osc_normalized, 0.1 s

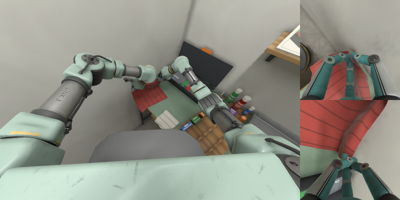R 671 -101 917, 33 47 -82, 83 26 49, 16, tips 0 13 138, -20 6 135, -1 -14 141. L 599 90 911, 33 47 -82, 72 43 54, 0, tips 0 10 144, 3 -4 142, -7 -4 143. Base. Head -3 56. Camera 99 -5 1492, 55 -3 -83, -5 -100 0

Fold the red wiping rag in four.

[-0.029, -0.003, 0.010, 0.000, 0.000, 0.000, 0.42, 0.000, 0.000, 0.000, 0.000, 0.000, 0.000, 0.000, 0.000, 0.000, -0.030, -0.010, 0.010, 0.000, 0.000, 0.000, 0.72, 0.000, 0.000, 0.000, 0.000, 0.000, 0.000, 0.000, 0.000, 0.000, 0.000, 0.000, 0.000, 0.000, 0.000]
